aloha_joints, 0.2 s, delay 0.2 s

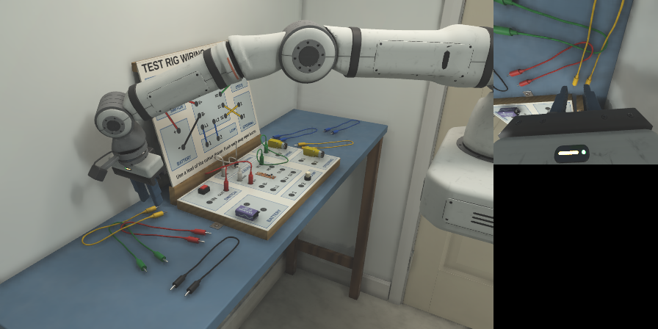R joints -32 80 34 -15 75 -54, 703 331 881, 1 -29 -96, 100 2 0, 31. Torso joints 613. Base. Camera 91 908 1346, 48 -77 -43, -85 -53 0
[-0.554, 1.402, 0.594, -0.265, 1.306, -0.951, 0.28, 0.613, 0.000, 0.000, 0.000]

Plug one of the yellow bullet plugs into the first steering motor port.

[-0.584, 1.509, 0.488, -0.410, 1.365, -0.983, 0.28, 0.613, 0.000, 0.000, 0.000]
